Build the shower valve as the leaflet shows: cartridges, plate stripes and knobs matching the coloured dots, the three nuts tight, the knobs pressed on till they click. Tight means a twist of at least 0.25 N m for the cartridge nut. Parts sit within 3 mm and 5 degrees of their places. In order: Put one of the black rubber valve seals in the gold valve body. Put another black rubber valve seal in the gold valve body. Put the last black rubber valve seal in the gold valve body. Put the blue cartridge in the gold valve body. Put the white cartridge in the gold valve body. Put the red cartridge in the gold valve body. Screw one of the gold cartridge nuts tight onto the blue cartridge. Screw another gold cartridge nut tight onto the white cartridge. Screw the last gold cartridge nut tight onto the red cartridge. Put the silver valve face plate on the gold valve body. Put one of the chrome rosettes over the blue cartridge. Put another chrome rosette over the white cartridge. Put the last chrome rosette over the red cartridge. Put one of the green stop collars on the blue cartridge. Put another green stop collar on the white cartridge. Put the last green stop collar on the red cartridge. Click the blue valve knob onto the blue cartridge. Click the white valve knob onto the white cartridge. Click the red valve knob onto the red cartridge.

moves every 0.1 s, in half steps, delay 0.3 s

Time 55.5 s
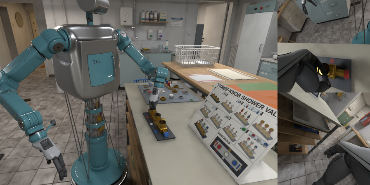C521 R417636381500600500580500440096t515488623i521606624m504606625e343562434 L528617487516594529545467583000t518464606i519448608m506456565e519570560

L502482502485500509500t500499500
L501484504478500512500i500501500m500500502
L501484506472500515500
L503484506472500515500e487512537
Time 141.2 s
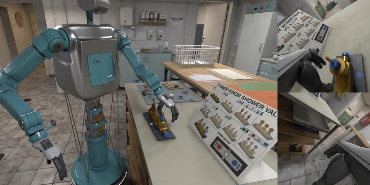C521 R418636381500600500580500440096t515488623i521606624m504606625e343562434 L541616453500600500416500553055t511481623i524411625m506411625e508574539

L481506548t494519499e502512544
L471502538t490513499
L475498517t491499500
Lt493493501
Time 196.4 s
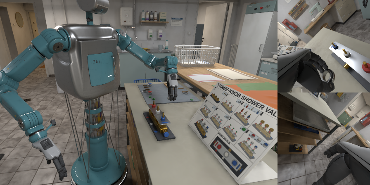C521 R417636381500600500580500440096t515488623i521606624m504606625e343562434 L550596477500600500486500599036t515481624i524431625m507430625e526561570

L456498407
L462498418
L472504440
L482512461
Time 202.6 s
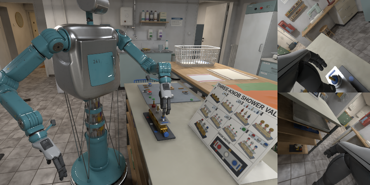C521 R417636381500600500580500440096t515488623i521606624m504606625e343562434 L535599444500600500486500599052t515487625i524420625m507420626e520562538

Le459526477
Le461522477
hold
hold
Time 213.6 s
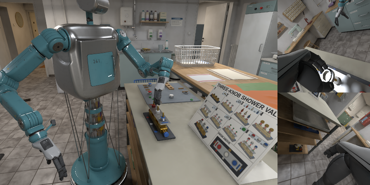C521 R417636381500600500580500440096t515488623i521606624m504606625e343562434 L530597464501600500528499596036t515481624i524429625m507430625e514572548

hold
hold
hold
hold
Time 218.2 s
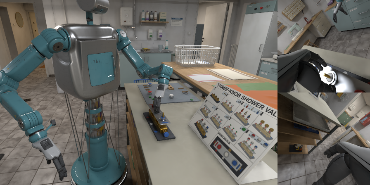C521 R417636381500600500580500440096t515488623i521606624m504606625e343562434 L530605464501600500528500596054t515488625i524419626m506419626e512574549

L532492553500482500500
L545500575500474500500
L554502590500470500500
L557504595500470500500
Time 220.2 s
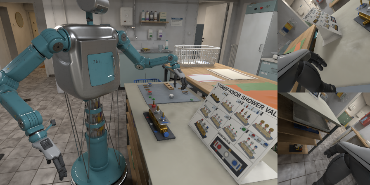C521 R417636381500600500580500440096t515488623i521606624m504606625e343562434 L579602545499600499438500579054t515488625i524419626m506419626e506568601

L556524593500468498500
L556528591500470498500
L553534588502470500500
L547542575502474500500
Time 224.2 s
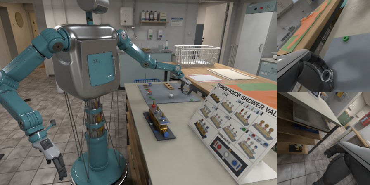C521 R417636381500600500580500440096t515488623i521606624m504606625e343562434 L606630589500600500408500540036t515480624i524429626m507429625e517563593

L494448491
L483432475500502500500
L464428452500506500500
L449436432500508500500
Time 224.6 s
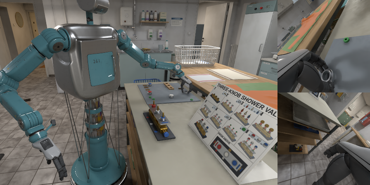C521 R418636381500600500580500440096t515488623i521606624m504606625e343562434 L606626589500600500408500540036t516480624i524429626m507429625e516563595

L438448422498508500500
L437458416498510502500
L435466415498510502500
L435470413498510500500
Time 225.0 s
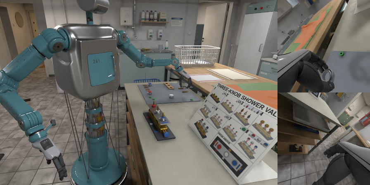C521 R417636381500600500580500440096t515488623i521606624m504606625e343562434 L598612578500600501410500543036t516480624i524429626m507429625e508565603

L434474411498510500500
L434476411500512502500
L432478411500510502500
L434480411498510500500e493522473
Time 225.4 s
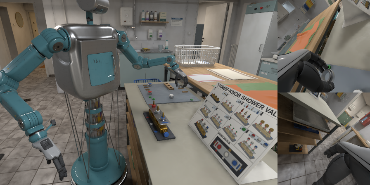C521 R417636381500600500580500440096t515488623i521606624m504606625e343562434 L586605563500600500413500548036t516480624i524429626m507429625e501569605

L432482411498510500500e496524468
L432482411500512502500e500520465
L432486411500512502500e503518461
L434486411498510500500e504520456
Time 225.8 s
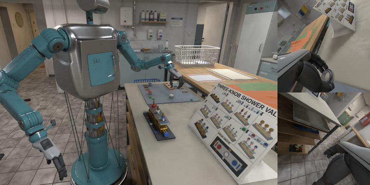C521 R417636381500600500580500440096t515488623i521606624m504606625e343562434 L572601544500600500416500555036t516480624i524429626m507429625e499573601

L432488411498510500500e505522450
L432488411500510500500
L432490409500512500500
L432492409500512502500
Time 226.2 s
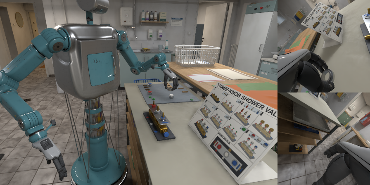C521 R417636381500600500580500440096t515488623i521606624m504606625e343562434 L557597525500600500421500561036t516480624i524429626m507429625e499577593

L432494411500510502500
L434494411498510500500
L437496416498510500500
L443500425500510500500
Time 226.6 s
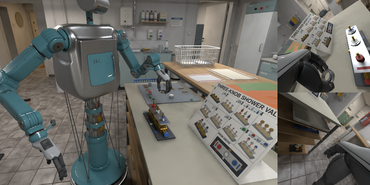C521 R417636381500600500580500440096t515488623i521606624m504606625e343562434 L543595505500600500426500567036t516480624i524429626m507429625e500582580

L457504445
L473512466498504500500
L487532486
L495550497
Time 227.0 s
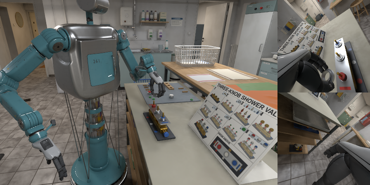C521 R417636381500600500580500440096t515488623i521606624m504606625e343562434 L529595486500600500431500573036t516480624i524429626m507429625e499584565

L500548500
L500536500
L500518500
hold
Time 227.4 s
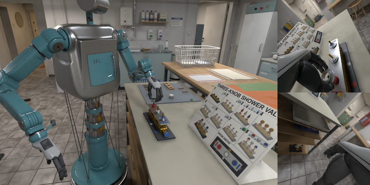C521 R417636381500600500580500440096t515488623i521606624m504606625e343562434 L526602483499600500432500573036t516480624i524429626m507429625e495586564

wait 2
L500502500
hold
L500506500502500500500
L502510500
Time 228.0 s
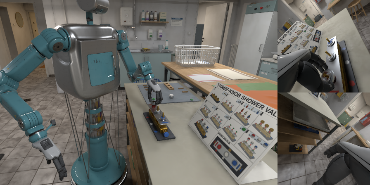C521 R417636381500600500580500440096t515488623i521606624m504606625e343562434 L526606483500600499432500573036t516480624i524429626m507429625e494586566

L502512500
L500512502t499493499i500504499
L500512502
L500512500
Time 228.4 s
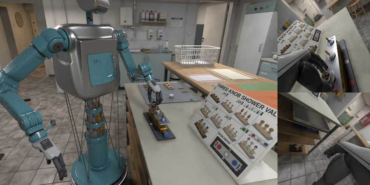C521 R417636381500600500580500440096t515488623i521606624m504606625e343562434 L526607483500600500432500573036t516480624i524429626m507429625e493586566

L500512500
L500512500
L500510500
hold
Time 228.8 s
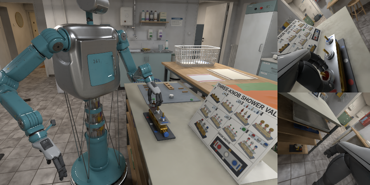C521 R417636381500600500580500440096t515488623i521606624m504606625e343562434 L526609483500600500432500573036t515480624i524430625m507429625e493587567

hold
Lt500495500i500502500m500502500
Lt500499500i500501500m500501500
L500500500t500501500i500499500m500499500
L500498500t500501500i500498500m500498500
Lt500502500i500498500m500498500
L500494500t500503500i500497500m500497500
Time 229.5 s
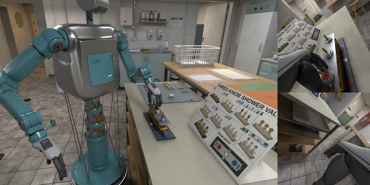C521 R417636381500600500580500440096t515488623i521606624m504606625e343562434 L526611483500600500432500573038t515481625i525429625m507429625e492587567

L500480500t500506500i500492500m500493500
L500462500t500504500m500493500
L500452500i499495500
L502450502
L509466513500506500500
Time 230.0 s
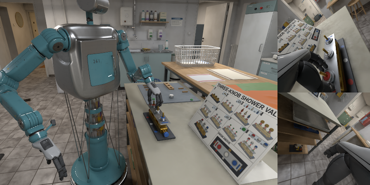C521 R417636381500600500580500440096t515488623i521606624m504606625e343562434 L526609483500600500432500573045t515485625i525424626m507424625e493587567

L518484529500512500500
L531498555500522500500
L538504574500530502500
L540508590500534502500
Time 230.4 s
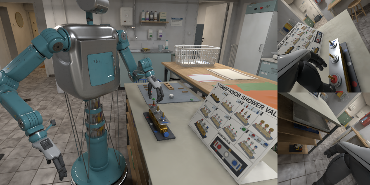C521 R417636381500600500580500440096t515488623i521606624m504606625e343562434 L527600484500600500433500574052t515487625i524420625m507420625e496585565

L537510597500536500500
L529510598500538500500
L521512600500540500500
L511516600498538500500
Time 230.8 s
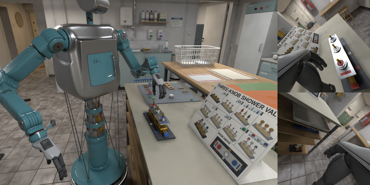C521 R418636381500600500580500440096t515488623i521606624m504606625e343562434 L534600499499600500449499586052t515487625i524420625m507420625e501581582

L503520601500538502500e482442587
L495522601500538502500e475446574
L488526600500538500500e470452565
L480534599500538500500e464460556
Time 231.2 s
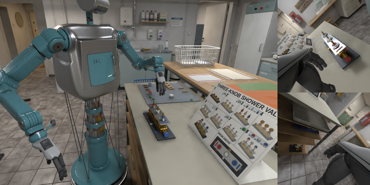C521 R417636381500600500580500440096t515488623i521606624m504606625e343562434 L539603520500600500475500597052t515487625i524420625m507420625e501569605

L474542599500538500500e460470544
L473550584502532500500e462486527
L475558564502524500500
L484550536502514502500
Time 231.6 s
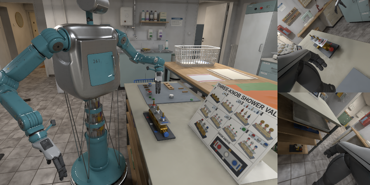C521 R417636381500600500580500440096t515488623i521606624m504606625e343562434 L536609541500600499503501600052t515487625i524420625m507420625e494559620

L492536514
L498520502502502500500
hold
L500500498500500500500
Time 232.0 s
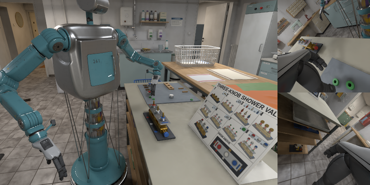C521 R417636381500600500580500440096t515488623i521606624m504606625e343562434 L532619555500600500521500598052t515487625i524420625m507420625e487557623

hold
L500500500t500496500i500503500m500503500
L502508500t500494500i500505500m500505500
L502516502t500494500i500505500m500505500
L506528501t500495500i500505500m500505500
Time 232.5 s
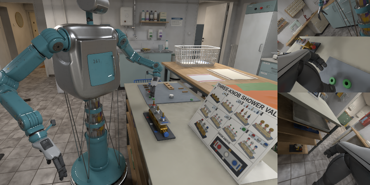C521 R417636381500600500580500440096t515488623i521606624m504606625e343562434 L531622555500600500521500598052t515487625i524420626m507420625e487558623

L508536500t500499500i500502500m500502500
L506532499t501490498i500505499m500505499
L502522500t500498500i500502500m500502500
L500510500t501493498i500504499m500504499
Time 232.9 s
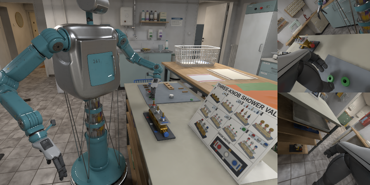C521 R417636381500600500580500440096t515488623i521606624m504606625e343562434 L532626555500600500521500598039t515480625i524426626m507426625e488560622

L500504500t500502500i500500501m500500501
Lt500502500m500499500
hold
Lt500500501i500502500m500503500
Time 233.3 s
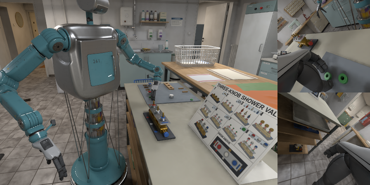C521 R417636381500600500580500440096t515488623i521606624m504606625e343562434 L533630555500600500521500598029t516474624i524430625m507430625e488562620

L500502502500500500500t500497501i500506500
Lt500496500m500505500
Lt500494500i500506500m500505500
Lt500494500i500506500m500505500
Li500506500m500505500
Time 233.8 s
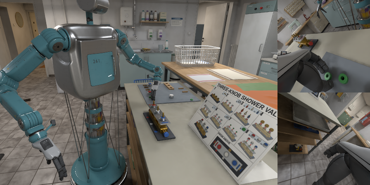C521 R417636381500600500580500440096t515488623i521606624m504606625e343562434 L533630555500600500521500598028t515476625i524434626m507432625e488562620

L498502498t499493499i500506499m500505500
Lt499492499i500506500m500505500
L500500498t500492499i500505500m500505500
Lt500498499i500506500m499500500
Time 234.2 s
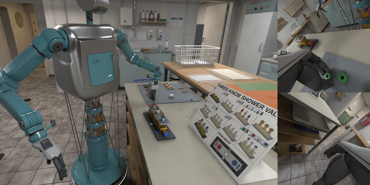C521 R417636381500600500580500440096t515488623i521606624m504606625e343562434 L533630556500600500521500598020t516474625i524441626m507438625e488562620

L500502500t501494499i499502499m500502499
Lt501492498m500503498
hold
Li500502499
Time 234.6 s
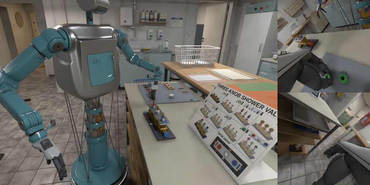C521 R417636381500600500580500440096t515488623i521606624m504606625e343562434 L533630555500600500522500598014t515472625i524446626m506441626e488562620

Lt501492498i500503499
hold
Lt501492498
hold
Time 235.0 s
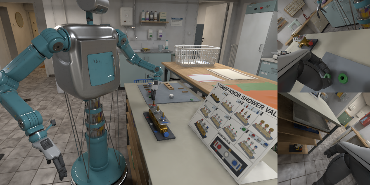C521 R417636381500600500580500440096t515488623i521606624m504606625e343562434 L533630556500600500521500598013t515471625i524444626m507441625e488562620

L500502500i499504498
Lm499504498
hold
Li499503499m500504499
hold
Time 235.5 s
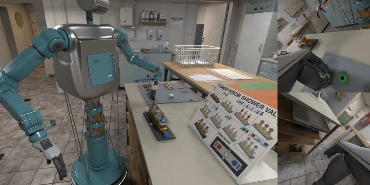C521 R417636381500600500580500440096t515488623i521606624m504606625e343562434 L533630556500600500521500598012t515470625i524445626m507441625e488562620

L500498500
L500488500
L500474498t501493498
L500452488t501494499i499503499m500503499
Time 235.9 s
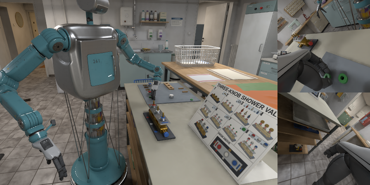C521 R417636381500600500580500440096t515488623i521606624m504606625e343562434 L533630556500600500521500598012t515470625i524445625m507441625e488562620

L501432473
L502426447
L502432422
L503442406
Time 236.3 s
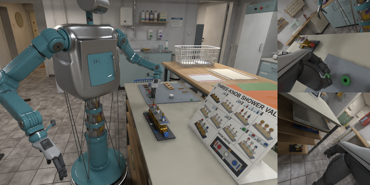C521 R417636381500600500580500440096t515488623i521606624m504606625e343562434 L533624555500600500521500598013t515470625i524445625m507441626e488560621

L503452398
L503460396
L502466394t500493498m499504498
L502470392
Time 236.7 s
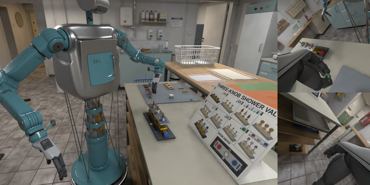C521 R417636381500600500580500440096t515488623i521606624m504606625e343562434 L533610540500600500521500598013t515470625i524445625m507441626e498558618

L501474390t500494498m500503498e538540399
L503476389m500503499e533536394
L503478387
L501482388
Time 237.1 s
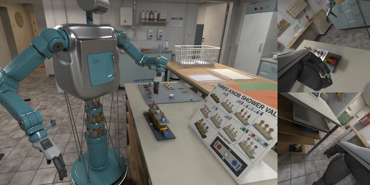C521 R417636381500600500580500440096t515488623i521606624m504606625e343562434 L534602517500600500521500598013t515470625i524445625m506441625e509565602

L501484390t501493499
L501486390m500504498
L501488388t501492498
L501492388
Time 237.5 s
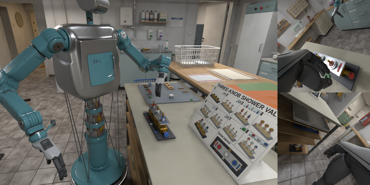C521 R417636381500600500580500440096t515488623i521606624m504606625e343562434 L534598494499600500521500598013t515470624i524445625m506441625e516570579

L503494389
L504498391
L503500398
L500504416
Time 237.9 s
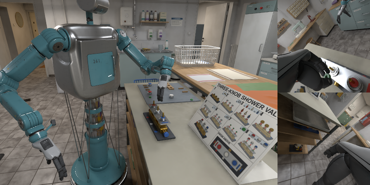C521 R417636381500600500580500440096t515488623i521606624m504606625e343562434 L535596473499600501522500598012t515470625i524444625m507441625e519569556

L501510439
L502518467
L502520487
Lt500494499
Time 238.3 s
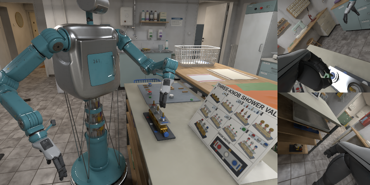C521 R417636381500600500580500440096t515488623i521606624m504606625e343562434 L535595449499600501522500598012t515470624i524444625m507441625e518563536

L500504500t500495499
Lm500503499
Li500502499
hold
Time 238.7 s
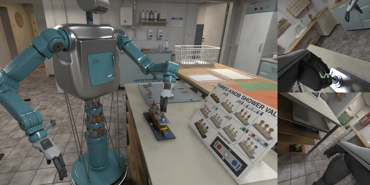C521 R418636381500600500580500440096t515488623i521606624m504606625e343562434 L535598444500600500521500598013t515470624i524444625m507441625e517562532

L496502501
L492504500
L494506499
L498510498
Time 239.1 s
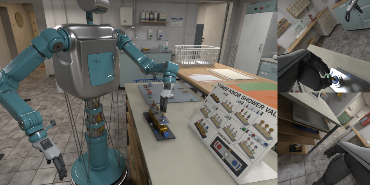C521 R417636381500600500580500440096t515488623i521606624m504606625e343562434 L535599444500600500521500598013t515471625i524445625m507441625e517562532

L500512500
L500512500
L500510500
L500512500
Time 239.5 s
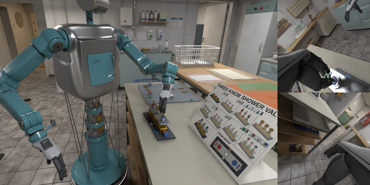C521 R417636381500600500580500440096t515488623i521606624m504606625e343562434 L534600444500600500521500598013t515471625i524445625m507441625e516563532

L500512500
L500512500
L500512500
L500512500
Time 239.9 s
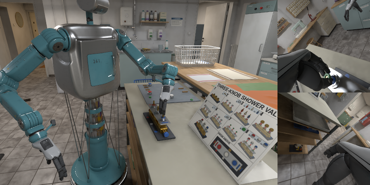C521 R417636381500600500580500440096t515488623i521606624m504606625e343562434 L534602444500600500521500598013t515471625i524445625m507441625e516563532

L500512500
L500512500
L500512500
L500512500
